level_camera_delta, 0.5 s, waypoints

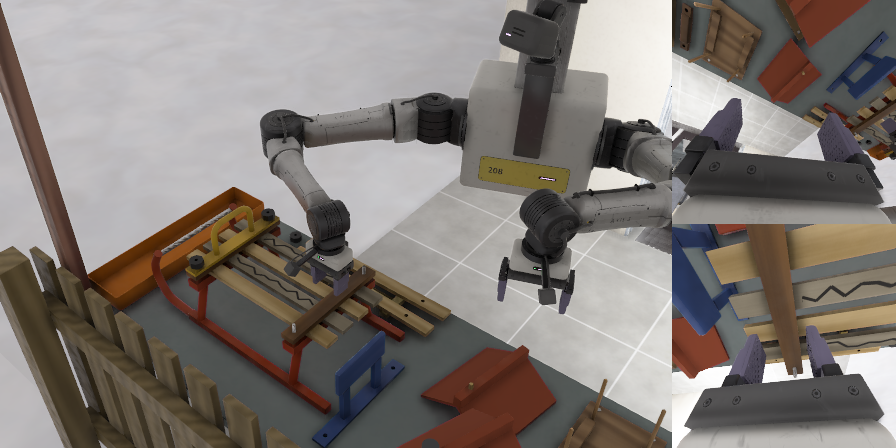R -33 1061 1150, 0 100 0, -76 0 65, 52. L 330 862 889, 0 100 0, -95 0 32, 94. Base. Camera 1298, -1 62 79, 100 2 0

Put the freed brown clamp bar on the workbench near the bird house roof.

R500560501 L500500500 B500500500
